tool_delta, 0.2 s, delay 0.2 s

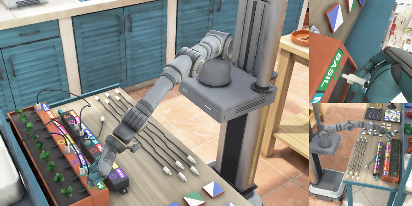R -194 729 725, -78 63 0, 2 2 -100, 4, tips 15 25 91, 16 46 91, 5 38 52. Base. Camera 841, 0 54 84, 100 0 0

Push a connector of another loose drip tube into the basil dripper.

R510501507501500498496t501506497i502493496m500500500
